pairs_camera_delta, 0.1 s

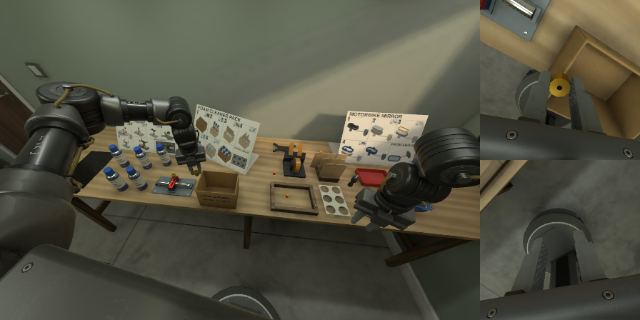R 371 192 491, 0 70 71, 83 40 -39, 31. L -195 49 716, 0 70 71, 98 -14 14, 22. Base. Camera 726, 0 -70 -71

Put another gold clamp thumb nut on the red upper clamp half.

R: position x=-1 y=+0 z=+0 rotation rx=+0.0 ry=+0.0 rz=+0.0 | L: position x=-51 y=+7 z=+14 rotation rx=+0.0 ry=-17.2 rz=-17.6 grip=-22 | base forward=+0 left=+0 turn_left=+0.0
